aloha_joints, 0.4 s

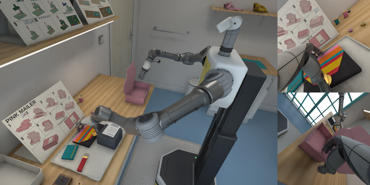R joints 19 60 -16 109 90 -69 -66, 582 -359 118, 31 1 -95, 2 100 1, 56, tips 13 15 134, 25 87 135, 6 87 135, -11 87 131. L joints 52 54 -77 81 37 -38 62, 757 337 24, 3 1 -100, -100 4 -3, 104, tips 7 22 127, 25 -110 136, 6 -122 132, -11 -109 131. Torso joints 819. Base. Camera 293 1006 851, 19 -81 -55, -96 -27 7
[0.913, 0.947, -1.343, 1.414, 0.648, -0.658, 1.091, 1.00, 0.007, 0.022, 0.127, 0.025, -0.110, 0.136, 0.006, -0.122, 0.132, -0.011, -0.109, 0.131, 0.329, 1.050, -0.271, 1.901, 1.565, -1.207, -1.155, 0.54, 0.013, 0.015, 0.134, 0.025, 0.087, 0.135, 0.006, 0.087, 0.135, -0.011, 0.087, 0.131, 0.819, 0.000, 0.000, 0.000]

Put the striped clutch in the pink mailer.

[0.931, 0.958, -1.352, 1.431, 0.695, -0.678, 1.069, 0.97, 0.006, 0.016, 0.129, 0.025, -0.105, 0.137, 0.006, -0.112, 0.134, -0.011, -0.108, 0.131, 0.328, 1.051, -0.270, 1.903, 1.565, -1.207, -1.154, 0.53, 0.012, 0.015, 0.134, 0.025, 0.087, 0.135, 0.006, 0.087, 0.135, -0.011, 0.088, 0.131, 0.819, 0.000, 0.000, 0.000]
